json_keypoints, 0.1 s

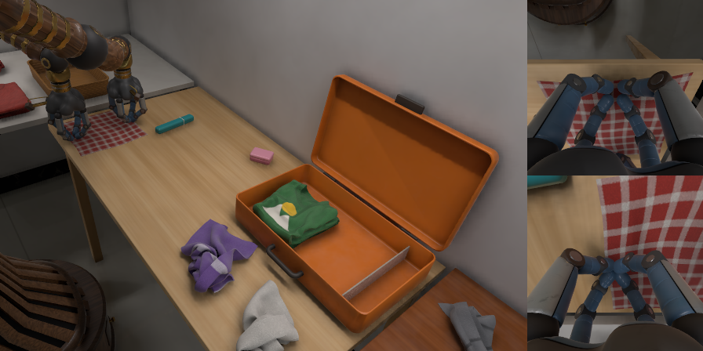R 598 277 15, 0 0 -100, -71 70 0, 4, tips 0 -14 172, 10 -1 170, 0 10 170, -10 -1 170. L 385 273 14, 0 0 -100, -71 70 0, 17, tips 0 19 174, 17 0 175, 0 -17 175, -17 0 175. Base. Camera 100 -1089 850, 53 59 -61, 78 -62 8
{"right": {"points": [597.4, 277.1, 135.3, 606.2, 268.7, 15.3, 589.1, 285.6, 15.3], "thumb": [0.0, -13.9, 172.0], "index": [10.0, -1.4, 169.8], "middle": [0.3, 9.8, 169.9], "ring": [-9.8, -1.3, 169.7]}, "left": {"points": [385.3, 273.2, 134.3, 372.2, 285.8, 14.2, 398.5, 260.1, 14.3], "thumb": [0.0, 19.3, 174.4], "index": [17.2, 0.3, 174.7], "middle": [-0.2, -17.1, 175.0], "ring": [-16.9, 0.5, 174.8]}, "base": [0.0, 0.0, 0.000]}

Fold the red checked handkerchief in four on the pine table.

{"right": {"points": [597.3, 276.8, 135.4, 604.6, 269.8, 15.4, 590.4, 283.9, 15.4], "thumb": [0.0, -7.9, 169.3], "index": [0.6, 0.0, 165.1], "middle": [0.2, 0.5, 165.2], "ring": [-0.7, 0.2, 165.0]}, "left": {"points": [384.6, 273.7, 132.8, 377.4, 280.4, 12.8, 391.7, 266.4, 12.9], "thumb": [0.0, 9.3, 169.4], "index": [-1.8, 0.3, 163.7], "middle": [-0.2, 1.9, 164.0], "ring": [2.1, 0.5, 163.8]}, "base": [0.0, -0.1, 0.000]}
